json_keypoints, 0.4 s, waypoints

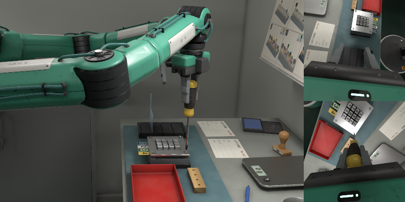R 695 -37 220, 1 -2 -100, 72 69 -1, 29. L 689 224 197, -1 -70 -72, -100 1 0, 52. Base. Camera 485 -1105 559, 10 95 -31, 100 -9 3
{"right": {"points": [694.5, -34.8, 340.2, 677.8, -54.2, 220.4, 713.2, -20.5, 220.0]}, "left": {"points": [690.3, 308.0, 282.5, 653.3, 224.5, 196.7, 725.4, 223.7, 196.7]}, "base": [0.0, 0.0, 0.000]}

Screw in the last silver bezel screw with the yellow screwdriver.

{"right": {"points": [694.0, -37.1, 340.5, 698.7, -56.9, 220.6, 692.5, -18.1, 220.4]}, "left": {"points": [689.8, 307.1, 283.3, 653.3, 224.2, 196.7, 725.4, 223.7, 196.8]}, "base": [0.4, -0.4, 0.000]}
